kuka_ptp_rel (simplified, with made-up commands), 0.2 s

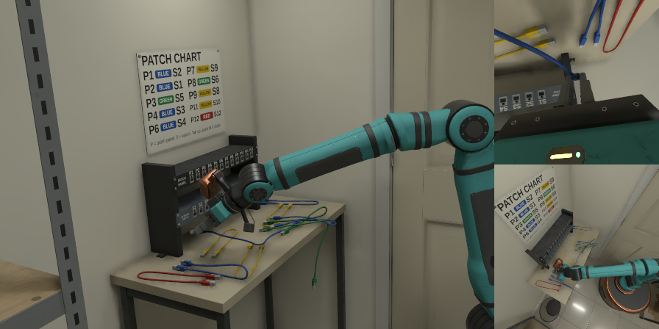R joints -34 6 102 -30 24 37, 765 412 105, 74 24 -63, -31 95 0, 13. Camera -175 1374 599, 60 -76 -23, -79 -61 -6

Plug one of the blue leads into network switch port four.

PTP_REL {A1 -0.98, A2 0.74, A3 -0.69, A4 0.84, A5 -0.33, A6 -1.13}
GRIP(0.0)
